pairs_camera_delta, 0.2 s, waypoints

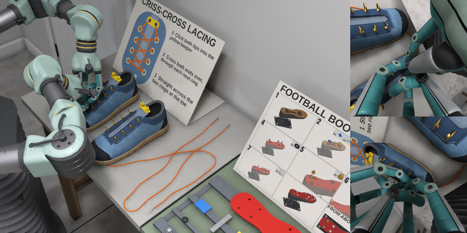R -282 -46 1321, 26 28 92, -66 75 -5, 7, tips 0 24 111, 6 0 145, -5 0 145. L -278 -57 1328, -8 94 33, -69 18 -70, 22, tips 0 -28 101, 12 -7 147, -12 -7 147. Base. Camera 1000, 0 -72 -70

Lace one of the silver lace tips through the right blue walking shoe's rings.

R: position x=+0 y=+0 z=+0 grip=-7 thumb thumb_x=+0 thumb_y=+0 thumb_z=+0 index index_x=-7 index_y=-1 index_z=-3 middle middle_x=+6 middle_y=-1 middle_z=-3 | L: position x=+0 y=+0 z=+0 grip=-14 thumb thumb_x=+0 thumb_y=+0 thumb_z=-1 index index_x=-10 index_y=+6 index_z=-4 middle middle_x=+9 middle_y=+6 middle_z=-4 | base forward=+0 left=+0 turn_left=+0.0
